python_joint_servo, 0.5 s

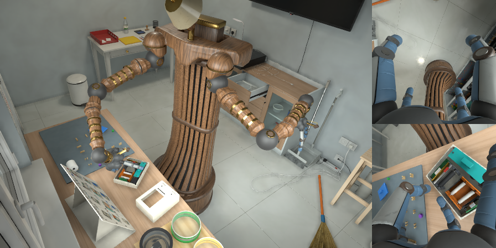R joints 14 81 -108 67 112 -102 38, 605 -70 98, -61 -19 -77, 74 20 -64, 30, tips 0 -25 179, 146 0 158, 0 24 179, -145 0 158. L joints 62 76 86 116 -79 -99 52, -153 714 210, 0 -1 -100, 66 75 0, 195, tips 0 110 179, 110 0 179, 0 -110 179, -110 0 179. Torso joints 343. Base. Camera 1322 837 1279, -66 -42 -62, -58 82 6
right.servo_j([0.251, 1.414, -1.881, 1.177, 1.946, -1.788, 0.657])
right.gripper.move(0.030)
right.move_thumb(0.000, -0.025, 0.179)
right.move_index(0.146, 0.000, 0.158)
right.move_middle(0.000, 0.024, 0.179)
right.move_ring(-0.145, 0.000, 0.158)
left.servo_j([1.081, 1.330, 1.507, 2.018, -1.381, -1.735, 0.916])
left.gripper.move(0.195)
left.move_thumb(0.000, 0.110, 0.179)
left.move_index(0.110, 0.000, 0.179)
left.move_middle(0.000, -0.110, 0.179)
left.move_ring(-0.110, 0.000, 0.179)
torso.move(0.343)
base.move(0.000, 0.000, 0.000)

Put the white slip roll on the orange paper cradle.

right.servo_j([0.547, 1.485, -1.866, 1.328, 1.810, -1.538, 0.735])
right.gripper.move(0.062)
right.move_thumb(0.000, -0.041, 0.179)
right.move_index(0.146, 0.000, 0.157)
right.move_middle(0.000, 0.041, 0.179)
left.servo_j([1.080, 1.324, 1.515, 2.013, -1.372, -1.729, 0.921])
torso.move(0.348)
